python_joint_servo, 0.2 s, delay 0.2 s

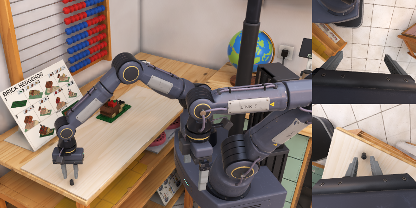R joints -19 64 -24 71 2 50 110, 588 -134 56, 1 0 -100, 97 -25 1, 31. L joints -14 -22 -5 121 -22 85 13, 241 271 337, 0 0 -100, 0 100 0, 110. Torso joints 535. Base. Camera 564 1016 1021, -23 -83 -50, -97 26 1
right.servo_j([-0.334, 1.115, -0.422, 1.237, 0.035, 0.869, 1.928])
right.gripper.move(0.031)
left.servo_j([-0.246, -0.386, -0.081, 2.115, -0.377, 1.481, 0.219])
left.gripper.move(0.110)
torso.move(0.535)
base.move(0.000, 0.000, 0.000)

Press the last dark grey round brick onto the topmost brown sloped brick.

right.servo_j([-0.313, 1.165, -0.416, 1.227, 0.042, 0.826, 1.924])
